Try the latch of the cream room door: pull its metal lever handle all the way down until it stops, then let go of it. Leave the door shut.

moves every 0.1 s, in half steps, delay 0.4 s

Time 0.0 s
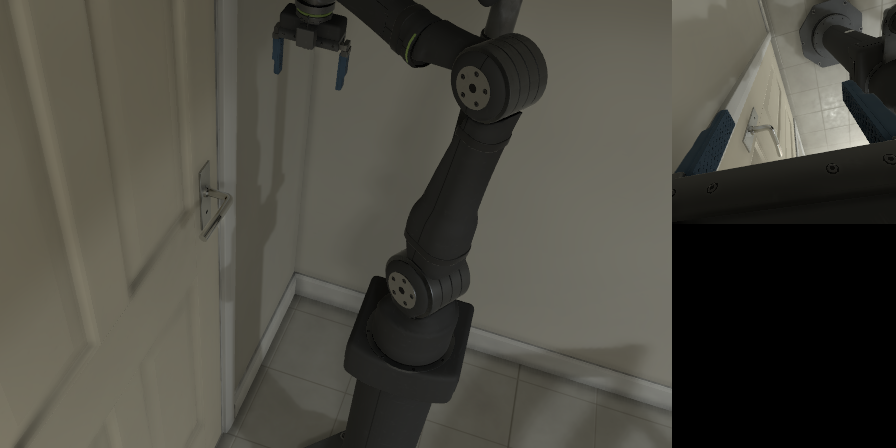C544 R508682533500600500595500469110

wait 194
R491508481504502505494
R483518458507502510483
R474530434511504515500
R466540421514506522473
R465544412516506526500
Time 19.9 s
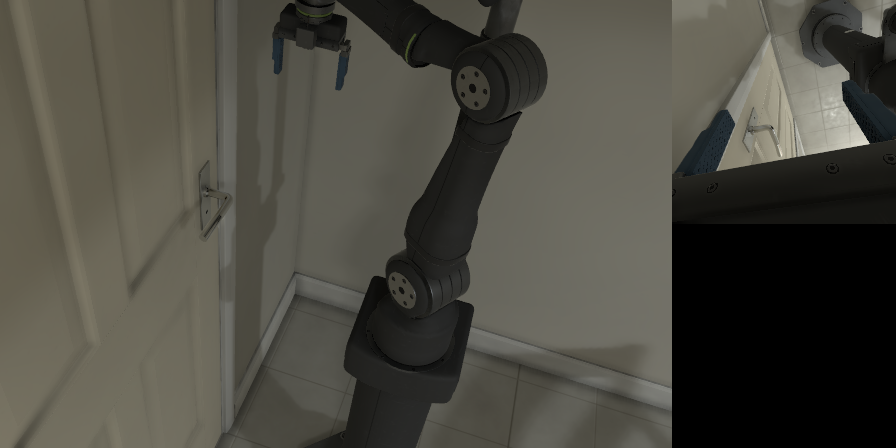C544 R508683533499600501595501469110

R464548414517506527489
R464552417519506529500
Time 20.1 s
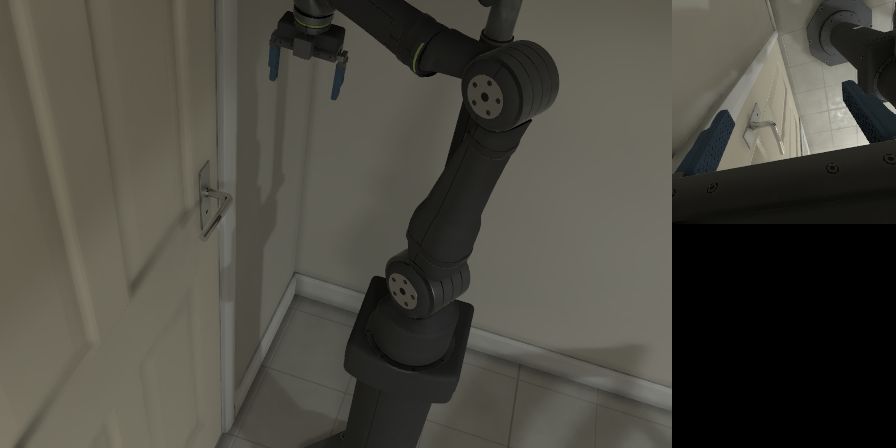C544 R504686525493600505594508468102

R464554417520506530492
R464556420521508533500
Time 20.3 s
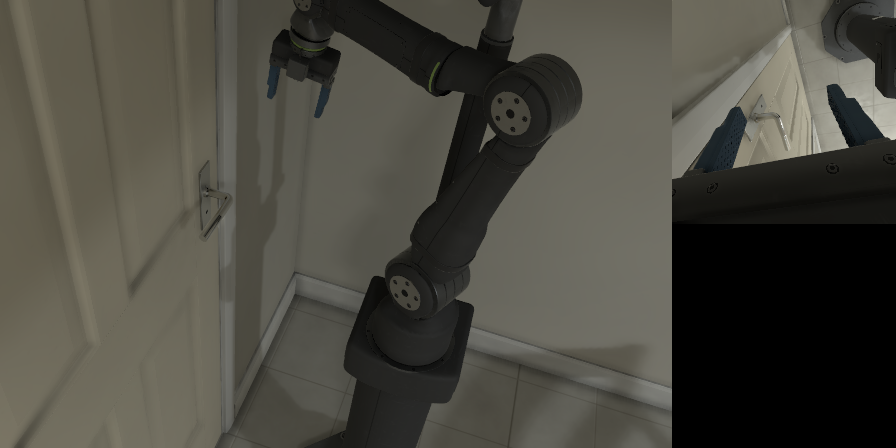C544 R501690518486599510593516467083

R463558421521508535500
R465556430521508535500
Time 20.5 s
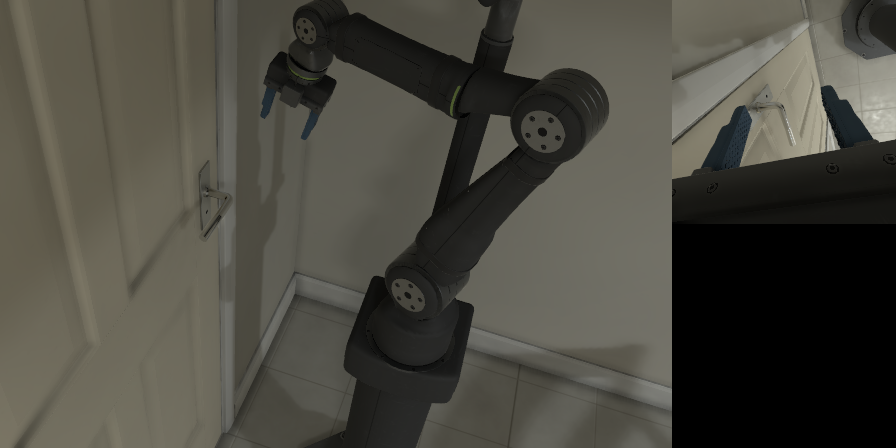C544 R497695509477596517590527466072

R466552438522508534500
R469546448521508533500
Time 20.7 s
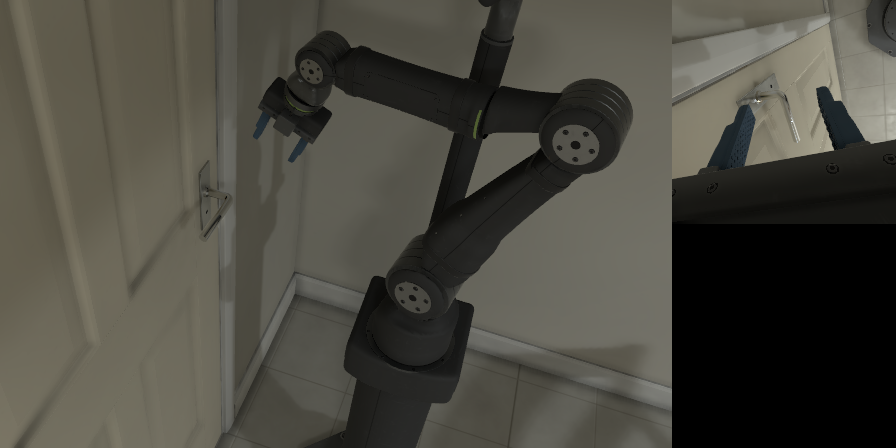C544 R494701500468591525585540466064

R473540456519506531500
R475538462518506530500
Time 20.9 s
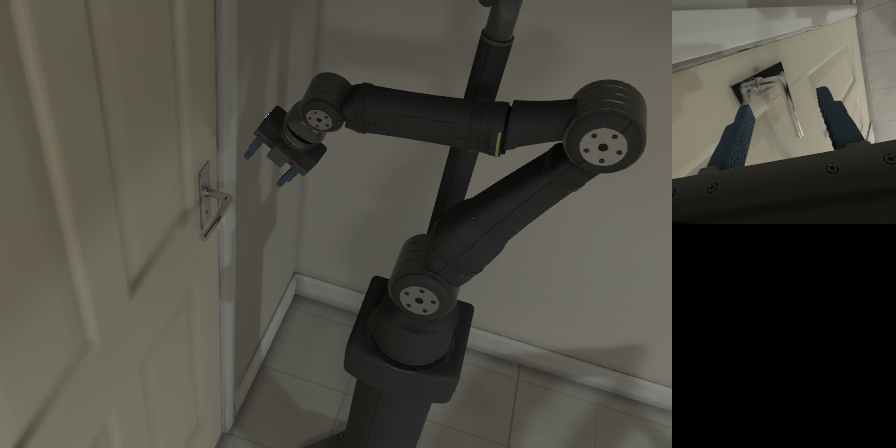C544 R490707492457584533579553467064

R476536468519506529500
R476534472519508531500
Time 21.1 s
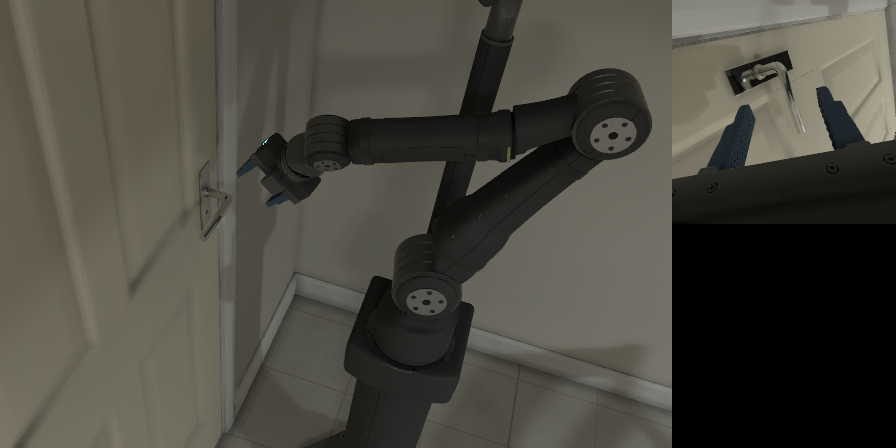C544 R486712486449575542571564470064

R476532475521508535500
R479528482521506535500
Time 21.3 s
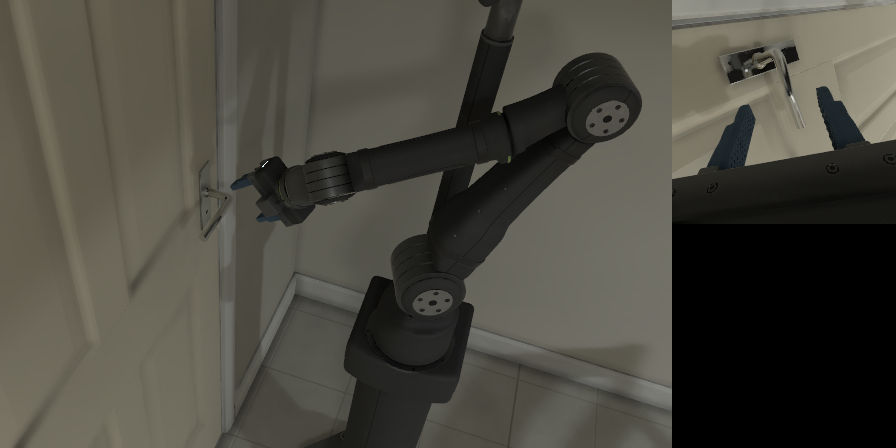C544 R484717482442566548562574473064

R479526487521506533500
R485520494516506526500
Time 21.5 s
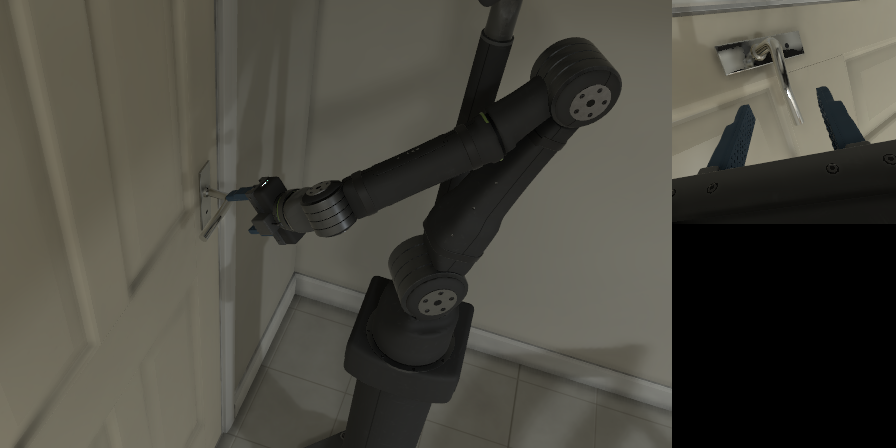C544 R481721478437556554554581478064

R490512497510504520500
R496506499506502512500
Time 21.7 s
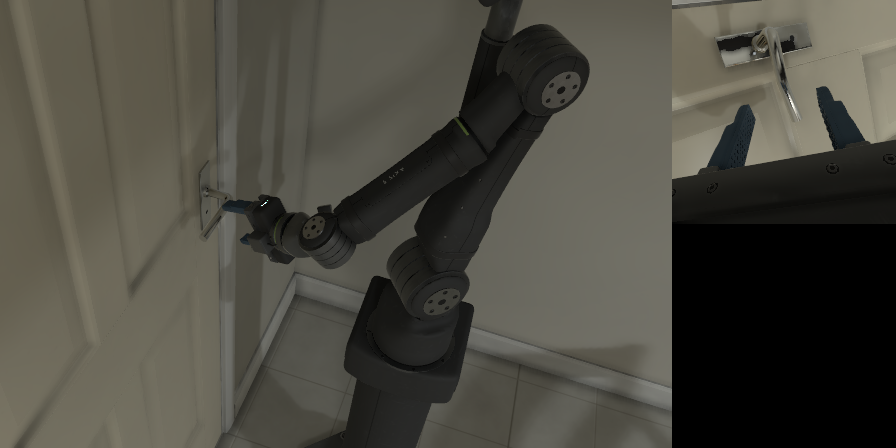C544 R479724476433543560542589483064

hold
R500500500
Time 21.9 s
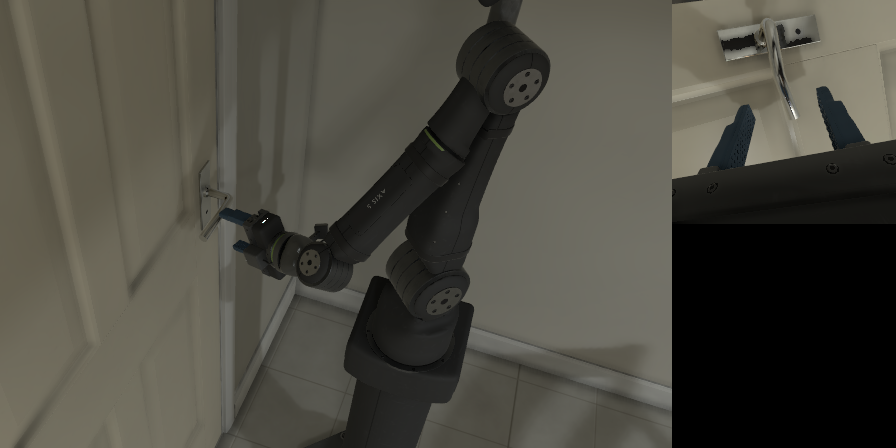C544 R477727475430529565530595490064

hold
hold
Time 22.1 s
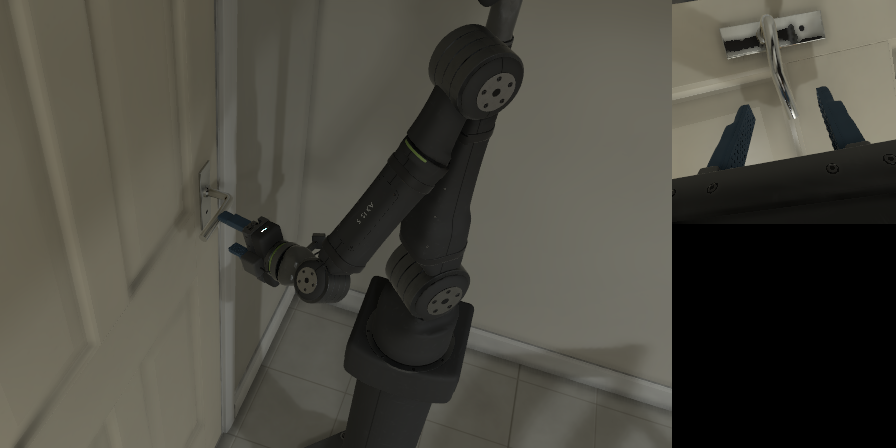C544 R476728474429524566525596492064

hold
hold
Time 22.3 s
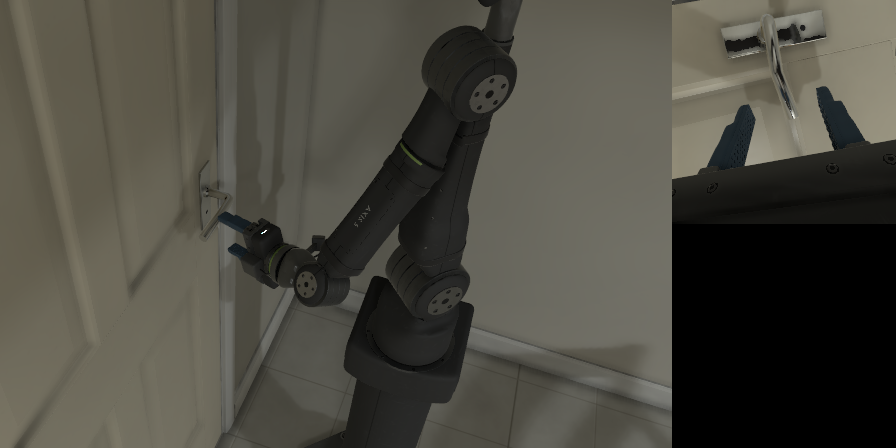C544 R476728474429523566524597492064

hold
R481506516500500500492
R461514533500500500480
R451518543
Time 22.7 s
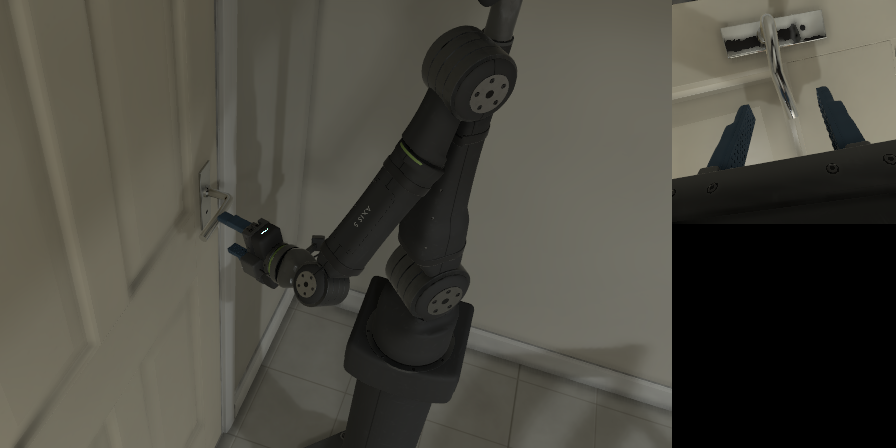C544 R476728474429524566525597492064

R453516540500500500474
R466510530
R479506519
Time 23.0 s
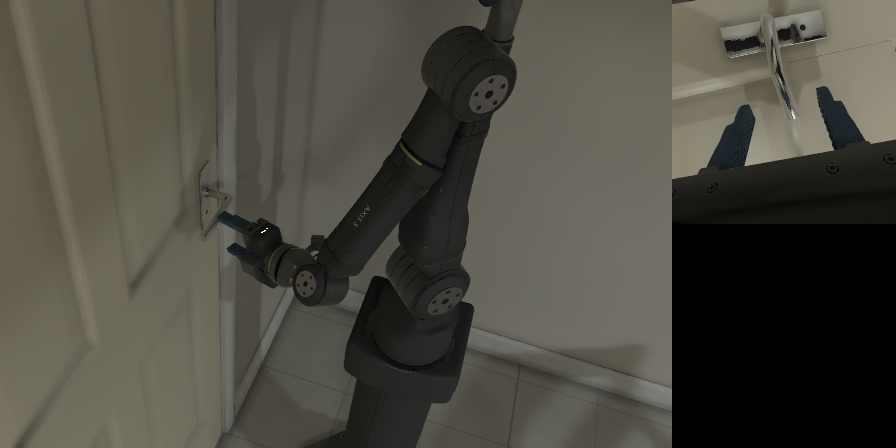C544 R475728476429524566525597492064

R491502509
hold
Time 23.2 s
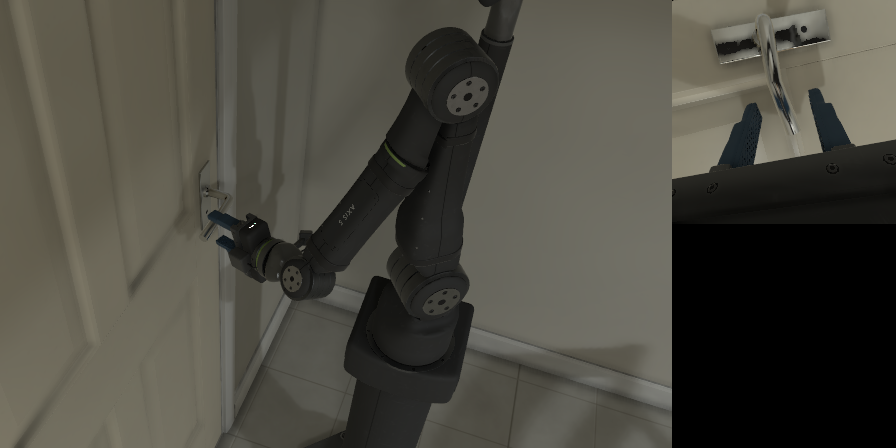C544 R469730480429524566525597492044

R500500500
R500500500500500500466
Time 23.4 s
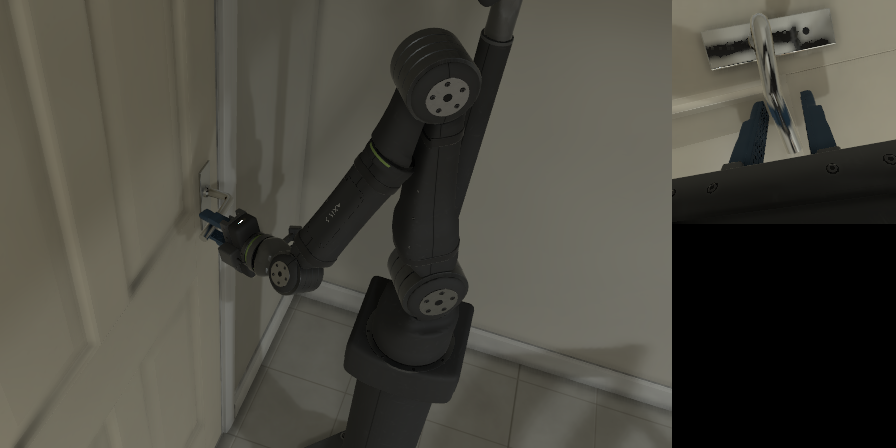C544 R465732484429524566525597492034

R500500500
hold
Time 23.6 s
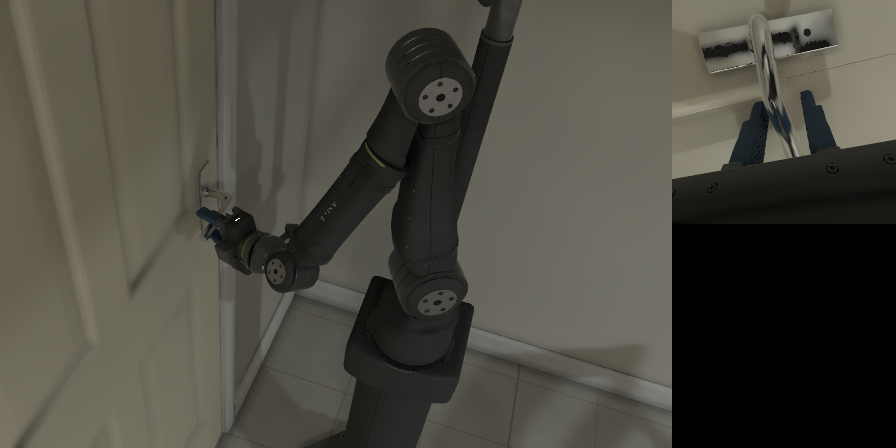C544 R464732485429524566525597492034

hold
hold
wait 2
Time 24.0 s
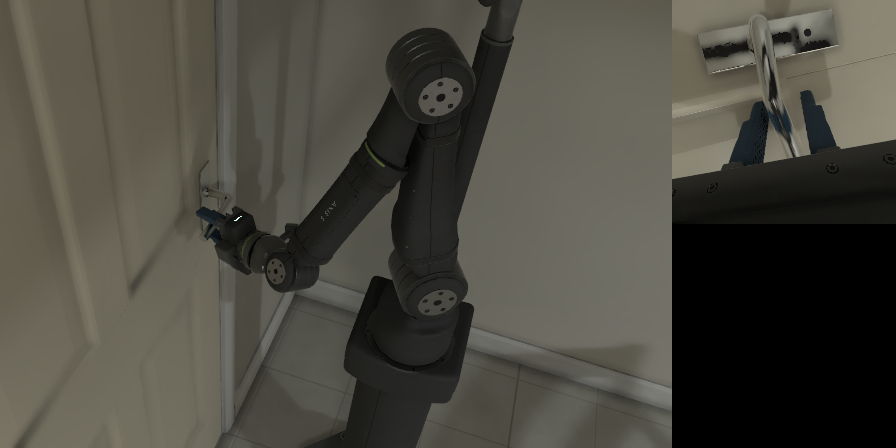C544 R464732485429524566525597492034

hold
R497506500503500500500
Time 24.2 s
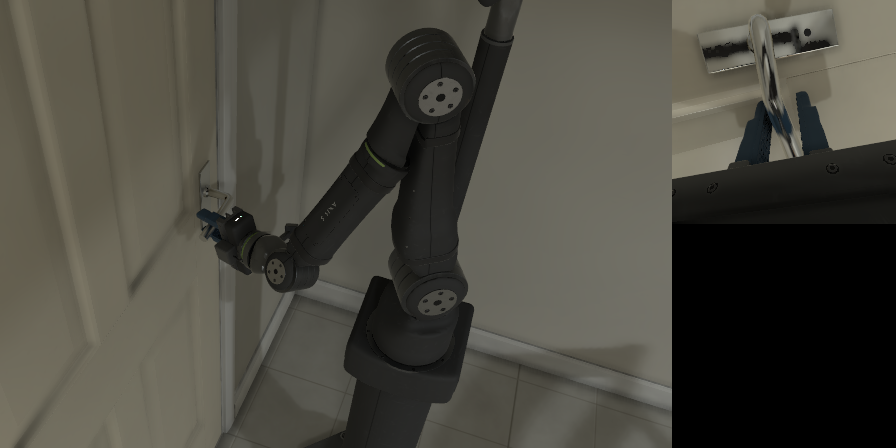C544 R464732485429524566525597492018

R493510502510500497500
R492516504518502496500
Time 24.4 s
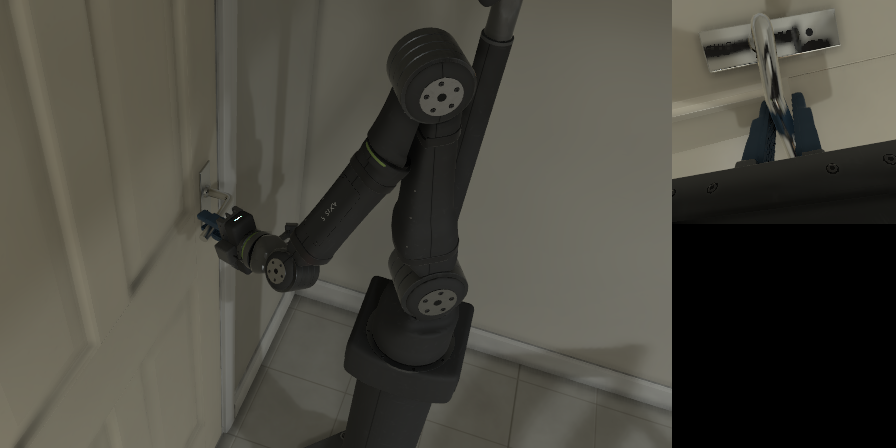C544 R464732485429523566525597493018

R494522505526502492500
R492526507533502489500
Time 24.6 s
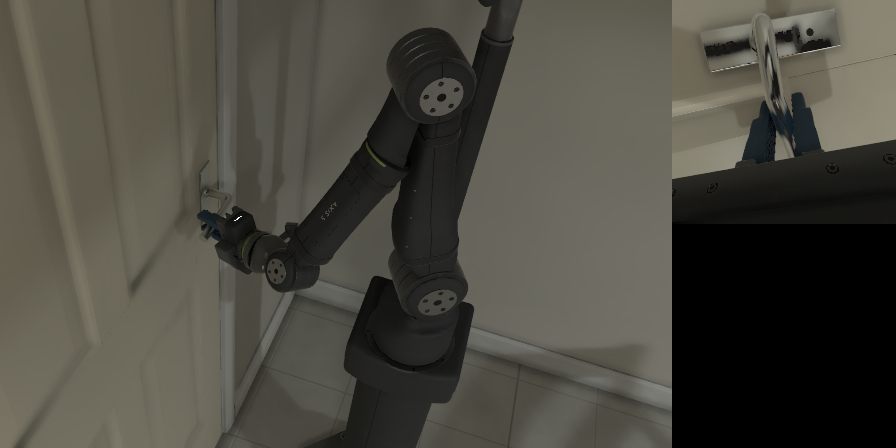C544 R464732485429522566525597495017

R494528508533500489500
R495528511533500489500
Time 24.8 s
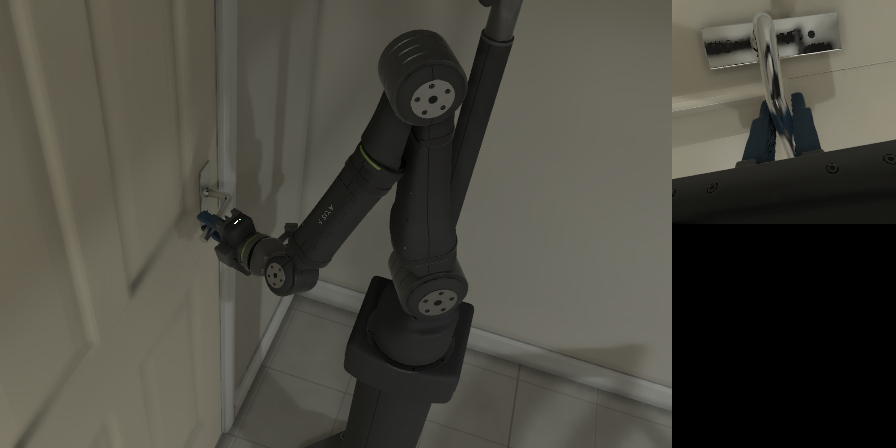C544 R464733485429519568527596502017

R495528514533500489500
R495526514531500491500
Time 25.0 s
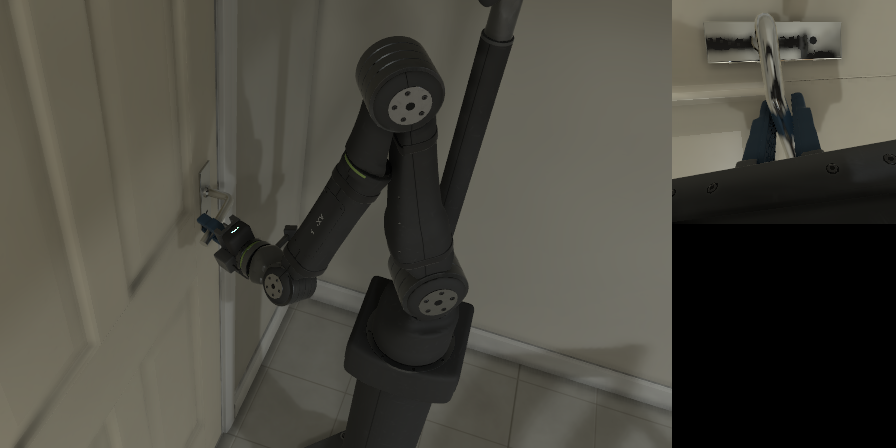C544 R464734485430514570531594512017

R497526515531500491500
R497522515526500492500
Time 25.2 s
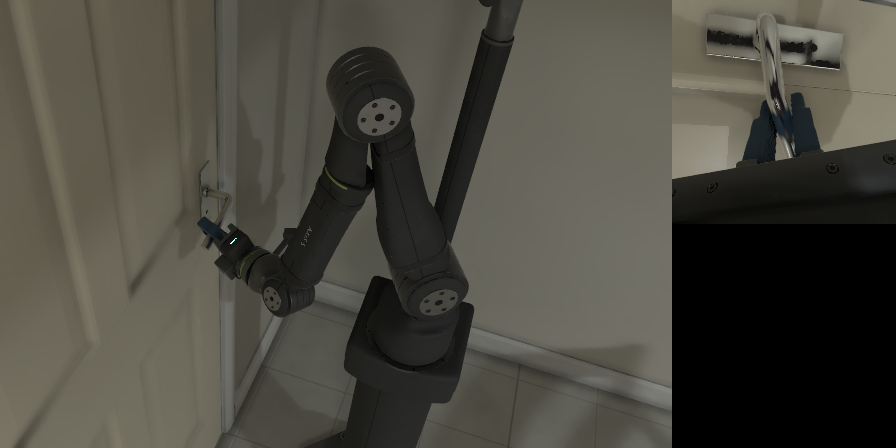C544 R464736486430507571535591525017

R497520515523502492500
R496516512516502495500
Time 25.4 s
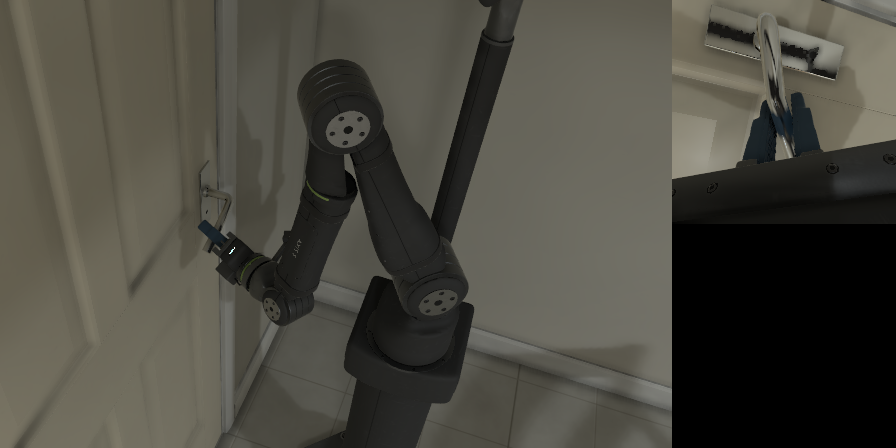C544 R465739487430500572538584537016

R496514512511500495500
R496512509507500498500
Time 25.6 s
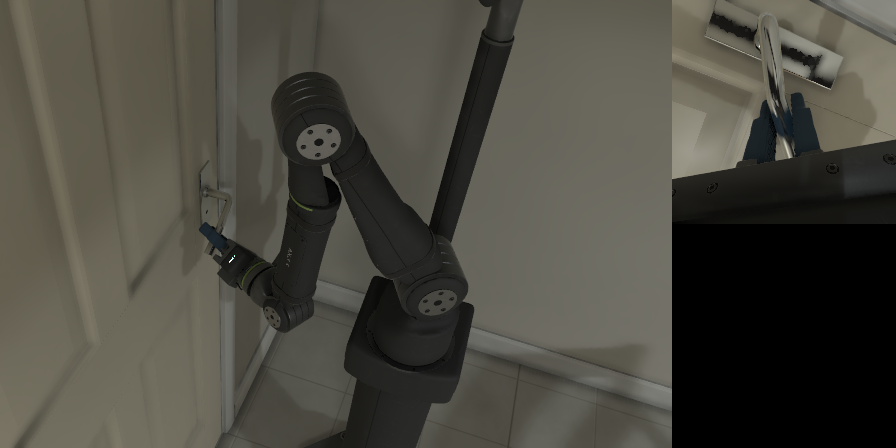C544 R465740488430493571541577548016

hold
hold
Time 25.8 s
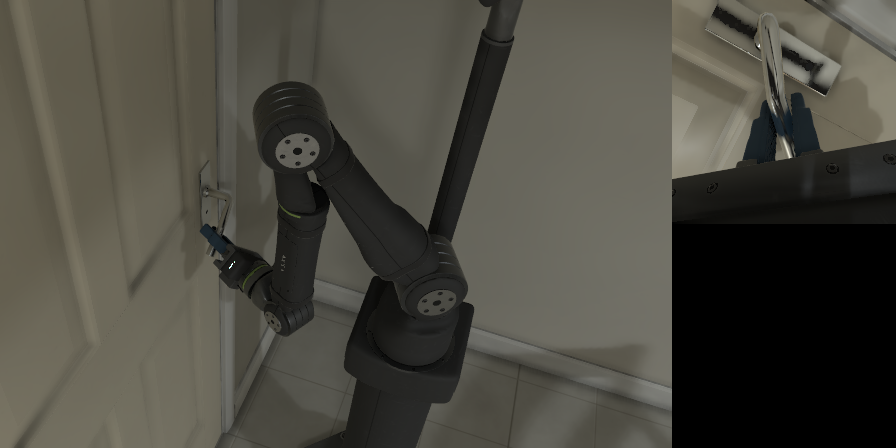C544 R465742489430489571544571555016

hold
R496512509
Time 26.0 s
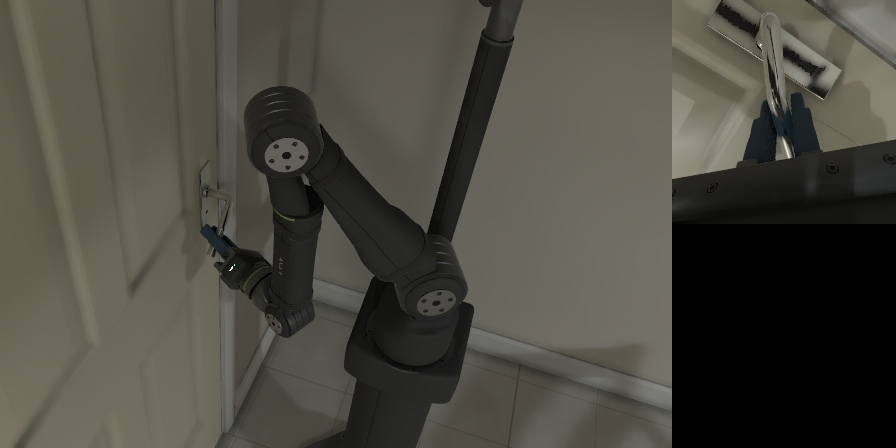C544 R465742490430486570544568558016

R494510508493502500500
R493506502482502504500
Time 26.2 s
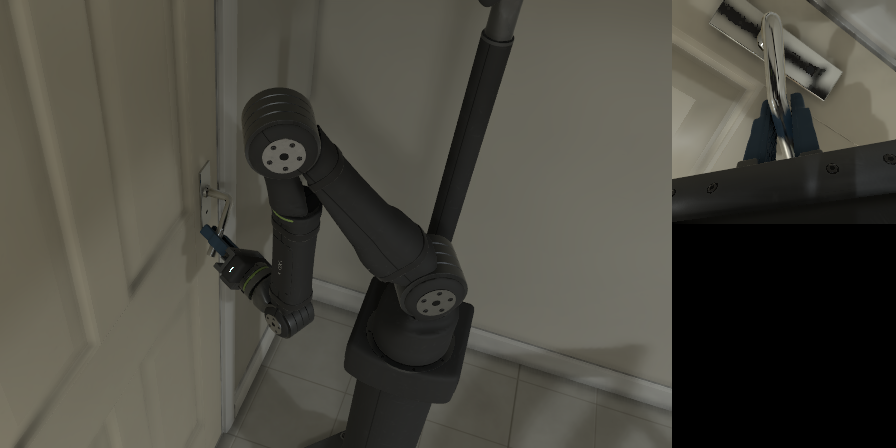C544 R465742490430485570545567559016

R492500497471500509500
R490494493465500511500
R490492493462500512500
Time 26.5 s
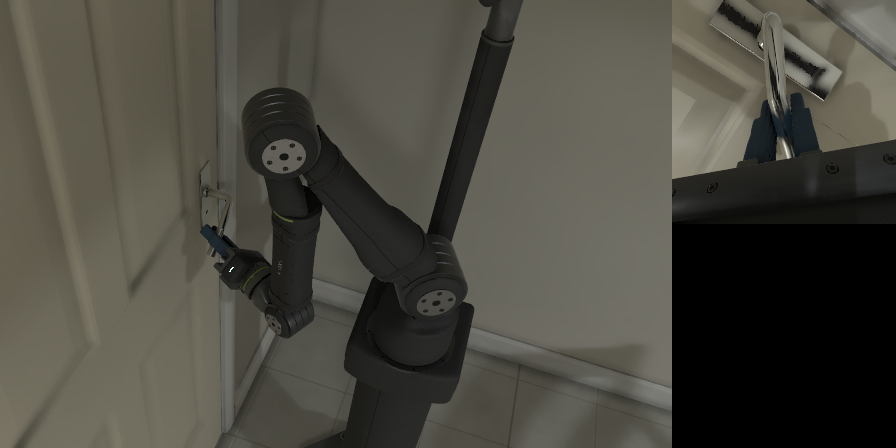C544 R465742490430485570545567559016

R490490493465500511500
R492490494465500511500
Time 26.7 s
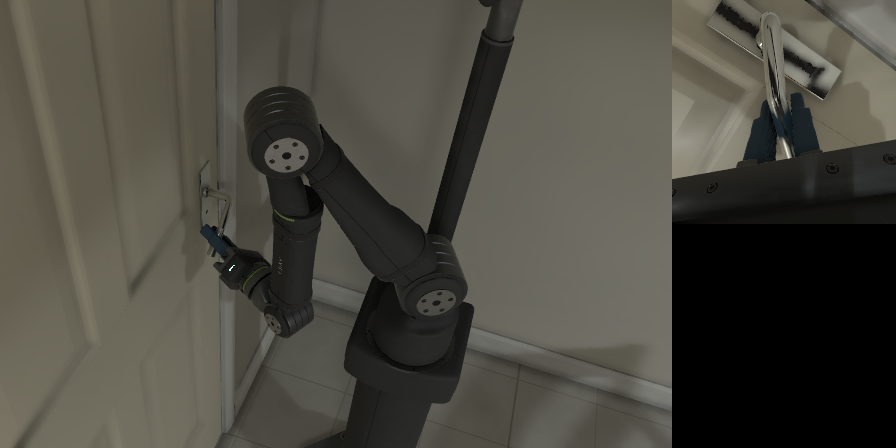C544 R465742489430489571544571555016

R492488494465500511500
R492486494465500511500
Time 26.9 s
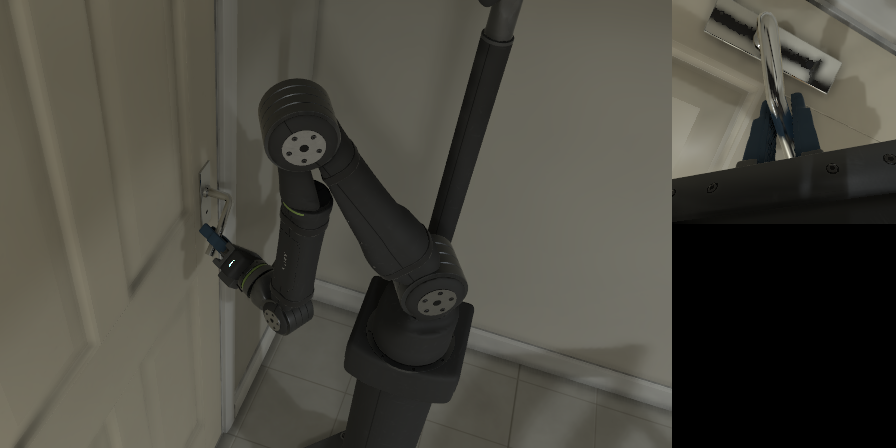C544 R465741489430493572542577548017

R494486495465500511500
R492486497467500511500
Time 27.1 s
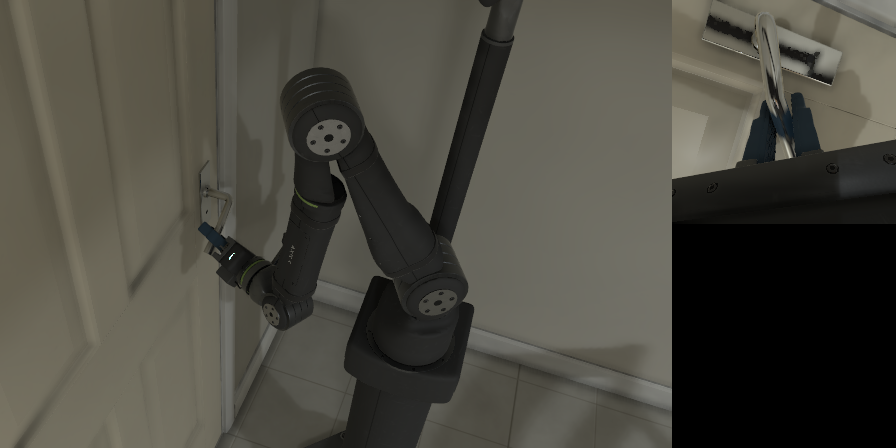C544 R465739487431499572539584538017

R494486498467502511500
R494486498469502509500
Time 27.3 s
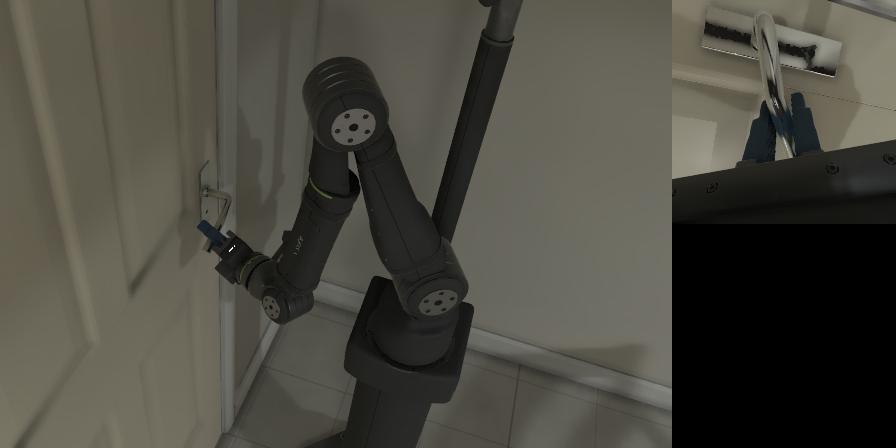C544 R464738487430505571536589528017

R494490501476502510500
R494494501482500507500
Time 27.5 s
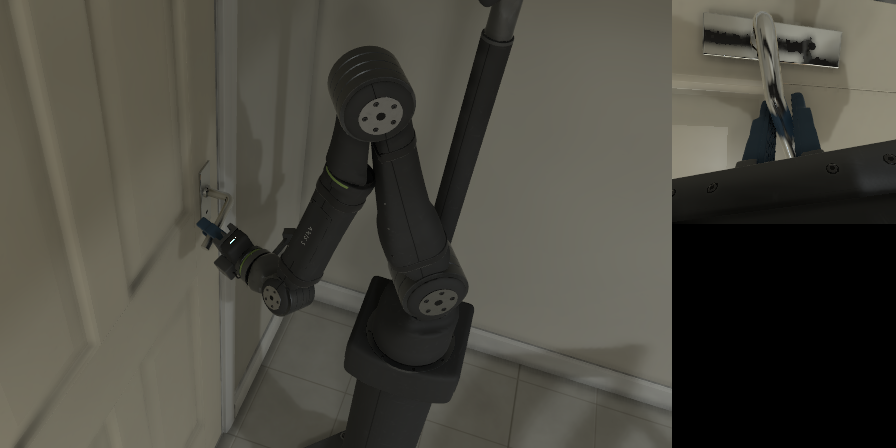C544 R464735486430513570532594515017

R494496501485502507500
R494498501488502503529
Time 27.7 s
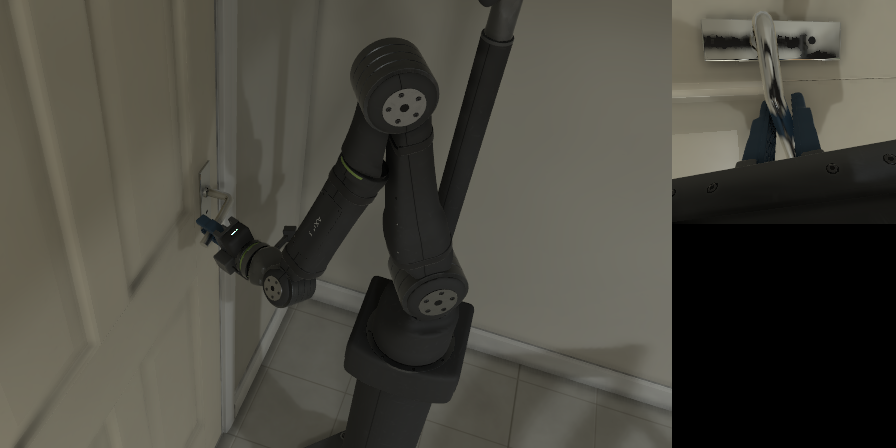C544 R464734485429517569530595507017

R496500502490502503500
hold
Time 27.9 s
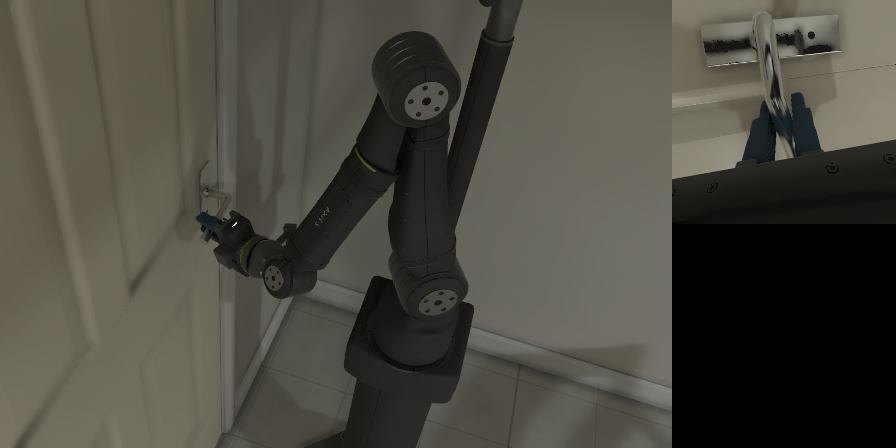C544 R464732485429521567527596499017

hold
hold
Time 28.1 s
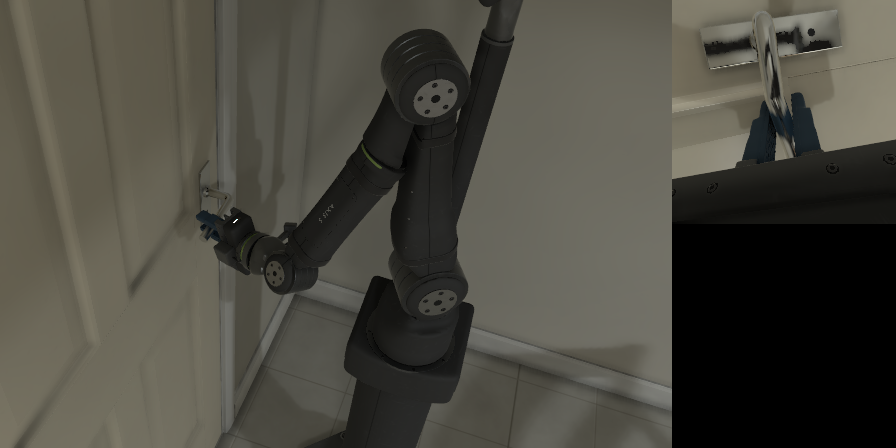C544 R464732485429522566526596496017

R500500500
R502500497500500500534
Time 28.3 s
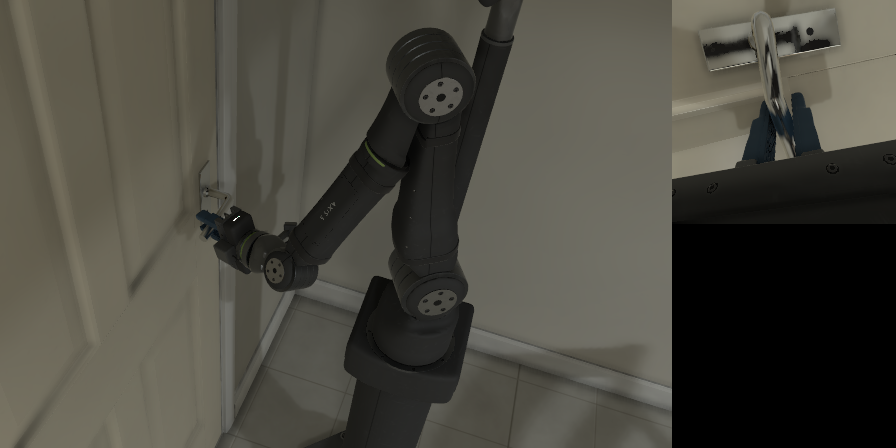C544 R464732485429524566526596493021

R516496485
R535490469503500500540
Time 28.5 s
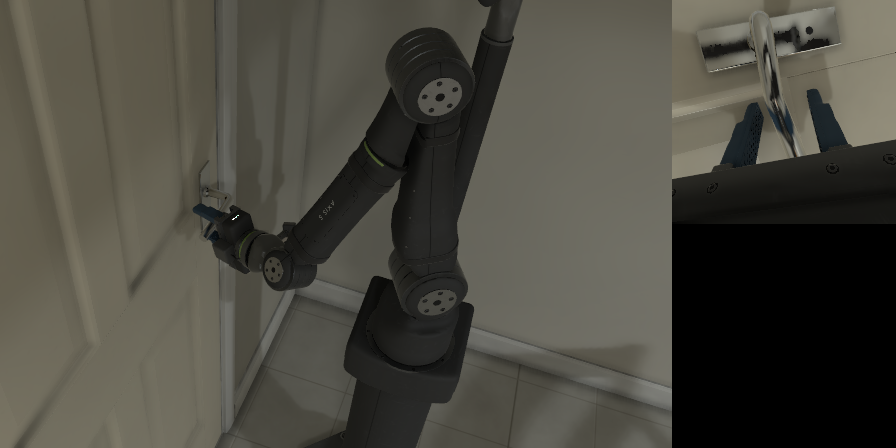C544 R463732485429524566525597492046

R554476450502500501530
R564466440500500500500
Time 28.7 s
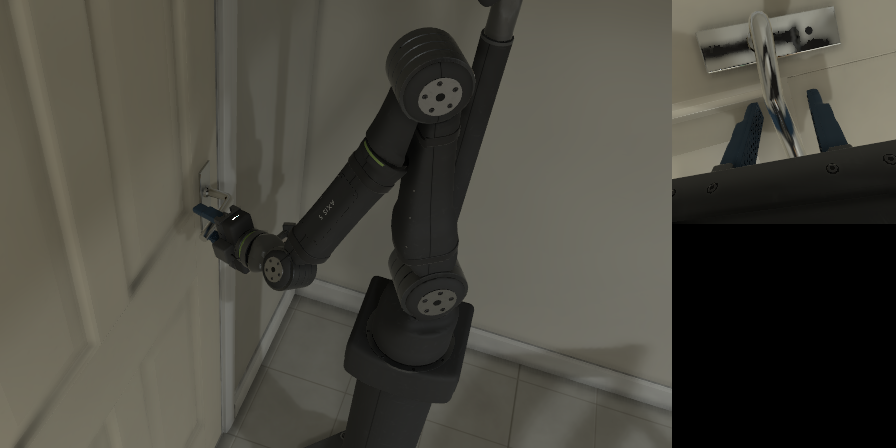C544 R463732485429524566525597491046

R569454436
R563452444
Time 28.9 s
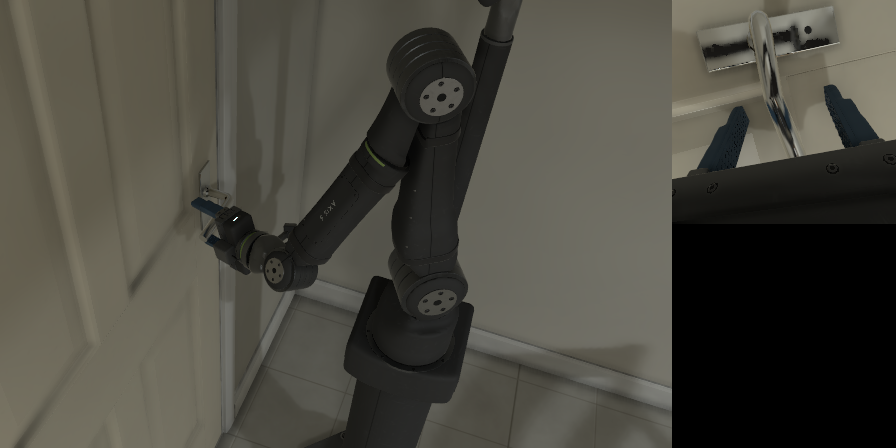C544 R464731484429524566525597492080

R547460460
R529472474
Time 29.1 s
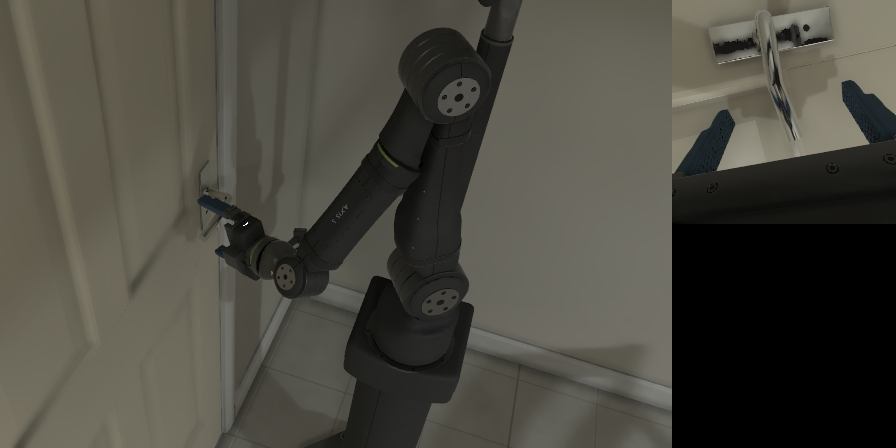C544 R470729479429523566525597493110

R512484487
hold
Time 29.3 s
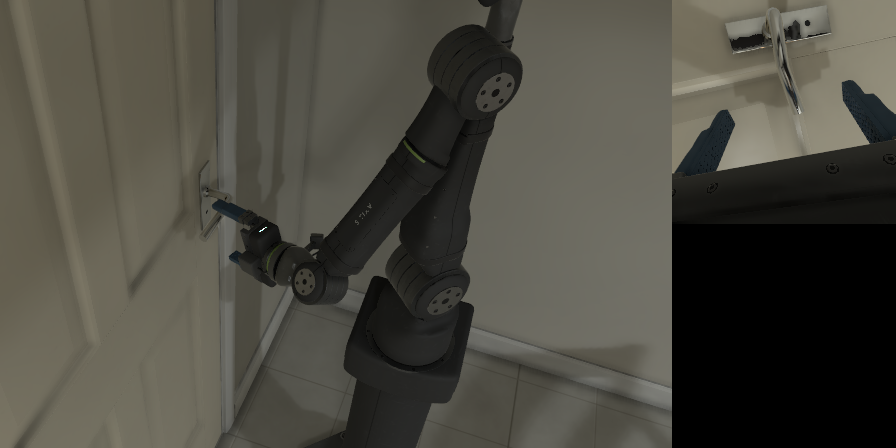C544 R477725472429523566525597492110

hold
hold
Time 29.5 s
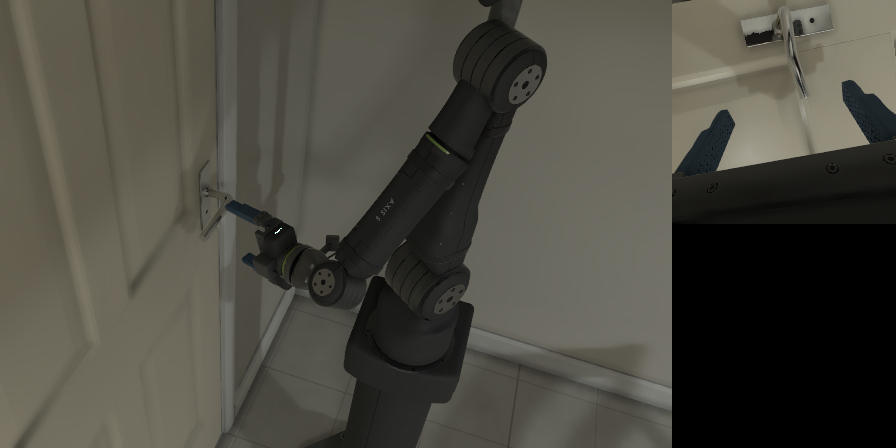C544 R483720467429524566525597492110

hold
hold
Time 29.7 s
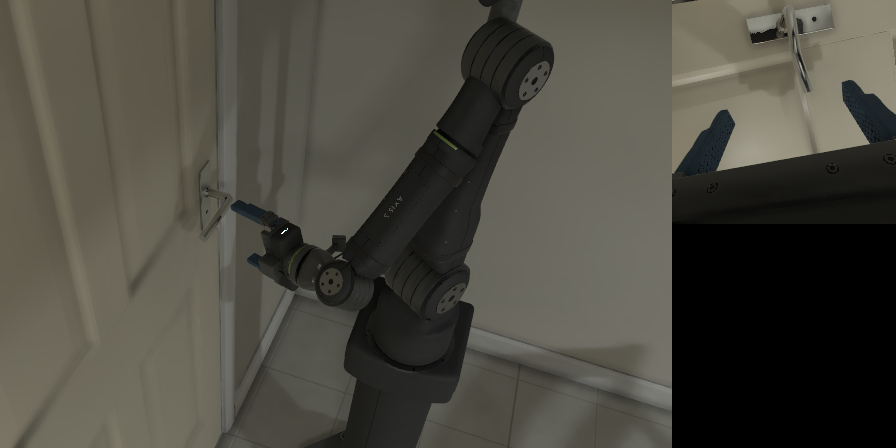C544 R484718466429524566525597492110

hold
hold
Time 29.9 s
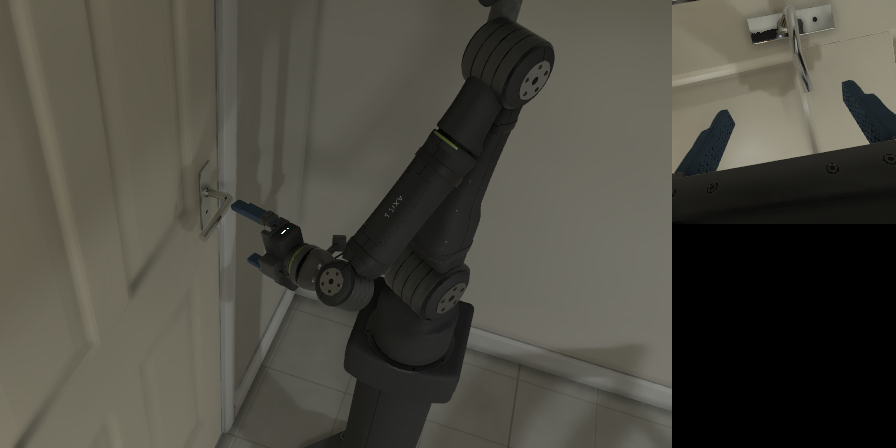C544 R484718466429524566525597492110

hold
hold
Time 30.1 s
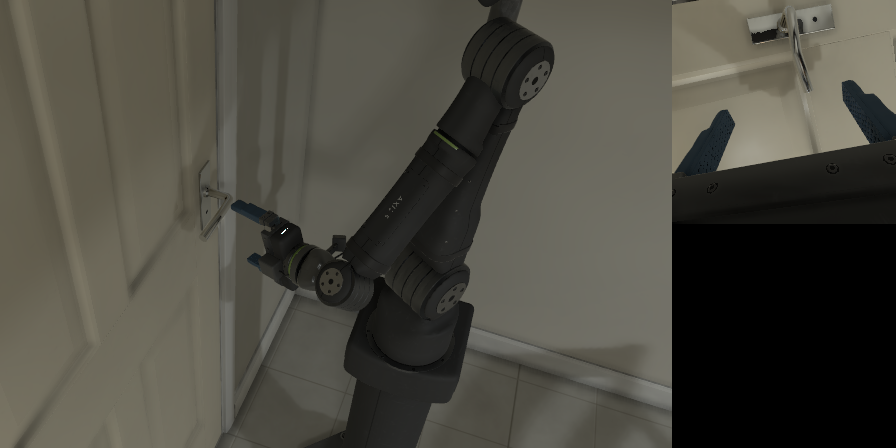C544 R484718466429524566525597492110

hold
hold
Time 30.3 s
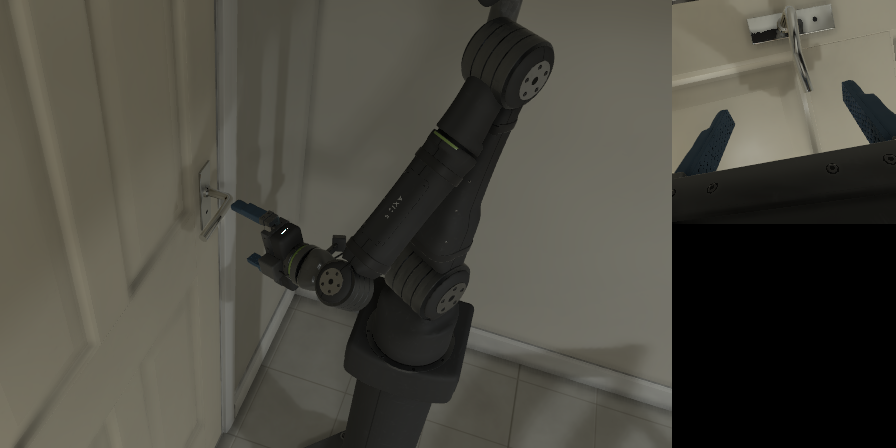C544 R484718466429523566525597492110

hold
hold
